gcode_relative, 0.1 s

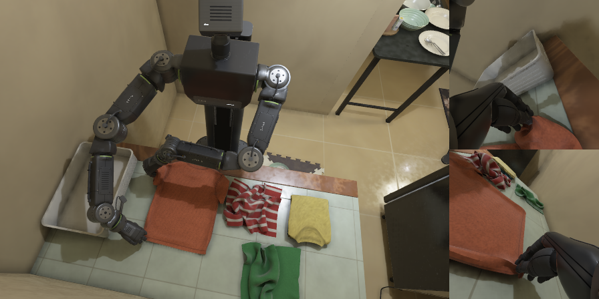R 642 -214 893, 3 8 -100, 35 93 9, 0, tips 13 39 105, 19 44 106, 3 44 107, -11 38 102, -23 39 92. L 379 -239 920, 2 -4 -100, -37 93 -4, 0, tips 12 -37 105, 20 -45 106, 3 -41 106, -11 -38 102, -23 -40 92. Base. Camera 750 102 1909, -46 -5 -89, -15 99 2

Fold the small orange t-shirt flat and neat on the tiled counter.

T1 G91 G1 X-0.1 Y1.2 Z2.4 A0.0 B0.0 C0.0 S0.2
T2 G91 G1 X2.5 Y5.3 Z7.5 A-0.3 B0.0 C-0.1 S0.3
